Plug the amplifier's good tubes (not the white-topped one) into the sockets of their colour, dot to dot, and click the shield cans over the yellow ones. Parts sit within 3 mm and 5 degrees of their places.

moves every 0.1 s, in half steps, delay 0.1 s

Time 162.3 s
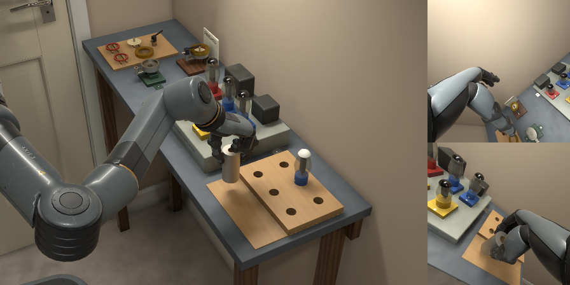C539 R510701484500600500589500546030t516523623i526569625m506570624r487542557e446656391 L469625592499600500407499463096t517513622i529394623m506393625r482393621e371614612

R476442562500496500500e536498538
R473444574500494500500e542498548
R471446578500494500500e544504558
R471446578500496500500e543502564
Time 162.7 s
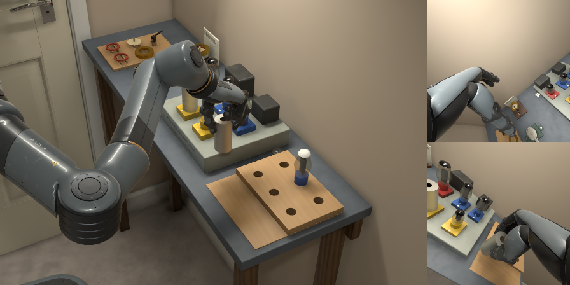C539 R505689497500600500587500549030t516523623i526569625m506570624r487542557e453655398 L469625592500600500407499463096t517513622i529394623m506393625r482393621e371614612

R471446576500496500500e541500568
R471444574500494500500e537494568
R471448572500494500500
R475458562500496498500
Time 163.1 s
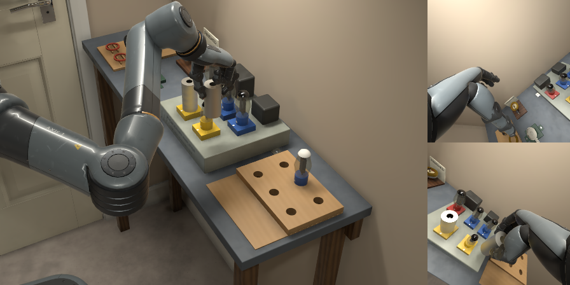C539 R499677514500600500585500552030t516523623i526569625m506570624r487542557e462655412 L469625592500600500407499463096t517513622i529394623m506393625r482393621e371614612

R482472550
R490494530502498500500
R496512512
R498516500
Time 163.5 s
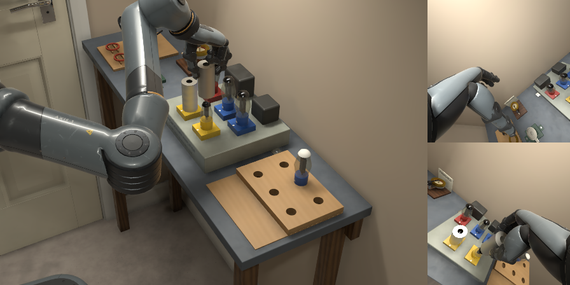C539 R496673523500600500584500554030t517523623i526569625m506570624r487542557e467653423 L469625593500600500407499463096t517513622i529394623m506393625r482393621e371614612

R500512498t505525493m500488496r500501499
hold
hold
hold
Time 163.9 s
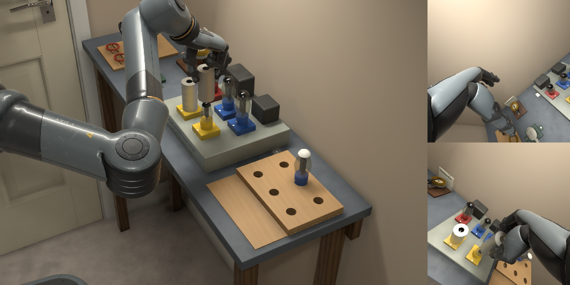C539 R496675523500600501584499554030t518523624i526569625m506570624r486543556e466655423 L469625592500600500407499463096t517513622i529394623m506393625r482393621e371614612

hold
hold
R500512498t502526492m500489496
R502522500500500502500
R502528500
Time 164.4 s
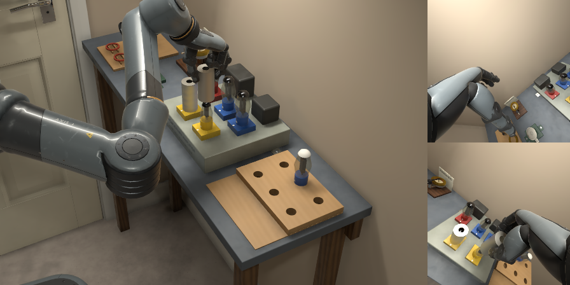C539 R496676523500600501584499554030t518523624i526569625m506569624r486543556e466655422 L469625592500600500407499463096t517513622i529394623m506393625r482393621e371614612

R502532500
R500536500
R500540500
R500544500
